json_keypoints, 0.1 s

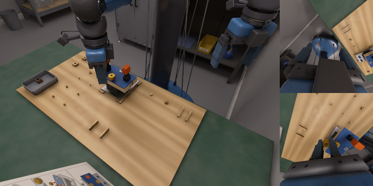R 430 -360 131, 1 0 -100, -100 -4 -1, 24. L 468 40 201, 0 0 -100, 0 -100 0, 94. Base. Camera 822 -280 481, -66 8 -74, 10 99 2
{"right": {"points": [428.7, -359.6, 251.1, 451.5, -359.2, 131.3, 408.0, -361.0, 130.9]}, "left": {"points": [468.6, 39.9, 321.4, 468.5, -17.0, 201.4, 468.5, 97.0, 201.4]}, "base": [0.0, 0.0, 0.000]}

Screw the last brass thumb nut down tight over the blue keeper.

{"right": {"points": [394.4, -334.8, 252.8, 403.5, -329.7, 132.8, 385.4, -339.1, 132.8]}, "left": {"points": [468.0, 40.4, 321.7, 468.0, -16.6, 201.7, 468.0, 97.4, 201.7]}}
